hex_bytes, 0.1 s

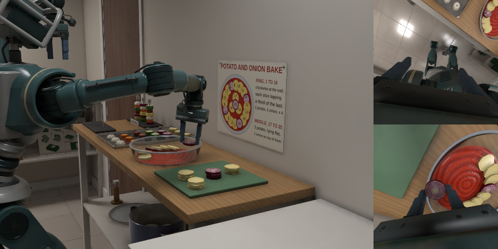R 10 332 1415, -10 99 4, -95 -11 29, 47. L -503 31 1565, 0 100 0, 71 0 -70, 110. Base. Camera 420, 0 19 98, 100 0 0

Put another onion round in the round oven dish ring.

6E789B8157AF7FA81D96D800800800800800800000800800800
